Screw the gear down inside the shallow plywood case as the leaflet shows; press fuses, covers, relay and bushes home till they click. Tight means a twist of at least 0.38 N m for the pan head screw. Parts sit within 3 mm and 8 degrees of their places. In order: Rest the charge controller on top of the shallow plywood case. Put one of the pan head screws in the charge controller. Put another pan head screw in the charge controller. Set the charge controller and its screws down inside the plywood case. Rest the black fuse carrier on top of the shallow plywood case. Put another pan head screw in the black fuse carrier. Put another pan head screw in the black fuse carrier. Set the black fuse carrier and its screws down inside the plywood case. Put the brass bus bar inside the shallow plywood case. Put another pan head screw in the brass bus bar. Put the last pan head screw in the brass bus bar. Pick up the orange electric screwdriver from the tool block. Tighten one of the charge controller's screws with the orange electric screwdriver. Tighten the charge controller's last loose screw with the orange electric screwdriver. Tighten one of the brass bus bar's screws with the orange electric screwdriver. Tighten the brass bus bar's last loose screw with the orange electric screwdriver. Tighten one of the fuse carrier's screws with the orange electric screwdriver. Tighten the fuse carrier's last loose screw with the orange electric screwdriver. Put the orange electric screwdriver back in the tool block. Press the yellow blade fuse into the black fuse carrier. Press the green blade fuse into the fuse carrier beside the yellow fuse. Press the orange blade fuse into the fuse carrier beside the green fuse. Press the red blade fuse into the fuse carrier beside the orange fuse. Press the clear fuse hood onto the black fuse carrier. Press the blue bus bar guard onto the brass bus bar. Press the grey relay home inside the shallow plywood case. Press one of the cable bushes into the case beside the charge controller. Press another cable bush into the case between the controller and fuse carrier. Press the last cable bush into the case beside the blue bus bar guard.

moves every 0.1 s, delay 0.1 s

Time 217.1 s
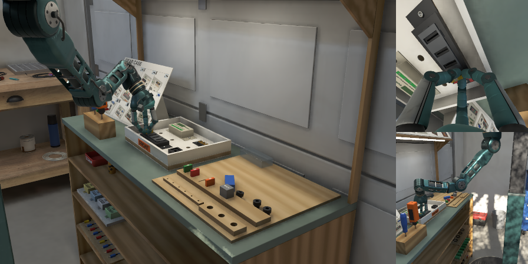C519 R449626616506600505410504544003t500489651i506503651m491505651e415575557

Rt500501500i499500500m501500500
Rt500499500i501500500m499500500
Rt500499500i501501500m499501500
Rt500498499i502501499m499501499
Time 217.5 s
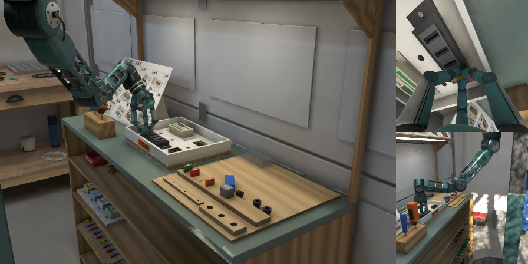C519 R449626615506600504410504544007t500487652i507504651m488507652e415575557

Rt500498499i503501499m499501499
Rt500498500i502501500
Rm499501500
R500494499t500501500
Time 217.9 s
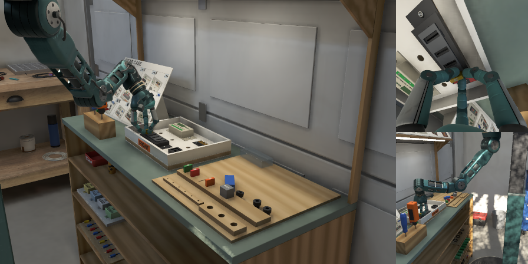C519 R449626616506600504410504544011t500485651i509505650m487507651e415575557

R500484500t500501500
R504480492t500498501i505503501m498501501
R512484477499500500500t500496501i506504501m497502501
R519490463499500501500
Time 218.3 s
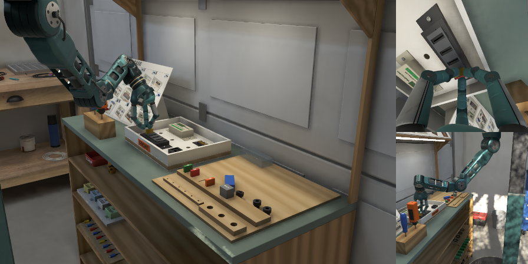C519 R451619611506600504410504544015t500483652i513507651m486508652e415577554

R523494456i504502501
R524496453499500501500
R524498453
R524499454499500501500t500499500
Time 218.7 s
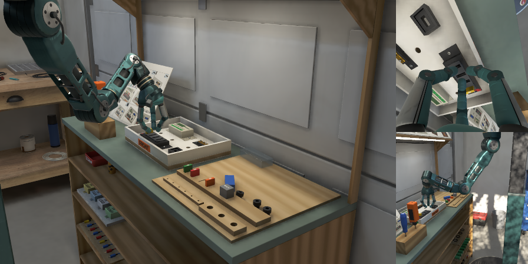C519 R461617591504600503410502544021t500482652i516509652m484509652e419585542

R524499453498500501500
R524499453498500501500
R524500453
R524501453499500501500
